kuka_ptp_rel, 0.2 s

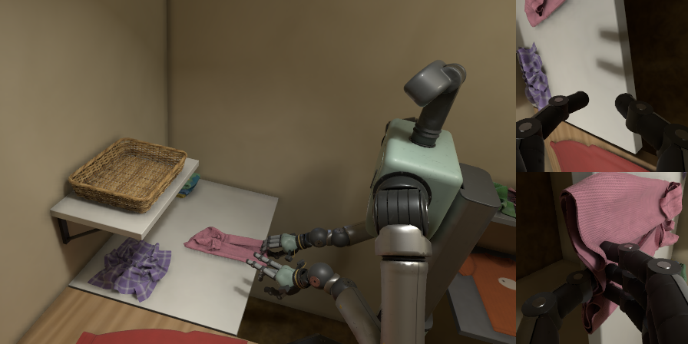R joints -27 8 -28 103 18 -18 -2, 427 -75 810, 82 18 -55, 54 12 83, 0, tips 0 -9 146, 23 6 147, 0 9 148, -23 6 147. L joints -24 41 -49 131 41 -44 9, 354 155 897, 70 -14 -70, -68 15 -71, 24, tips 0 22 145, 23 -99 132, 0 -20 146, -23 -102 129. Torso joints 865. Base. Camera 207 936 1833, 24 -81 -53, -92 -36 13

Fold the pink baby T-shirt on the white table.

R: PTP_REL {A1 -0.19, A2 0.04, A3 -0.05, A4 0.84, A5 0.15, A6 -0.60, A7 -0.28}
R: GRIP(0.0)
L: GRIP(24.2)
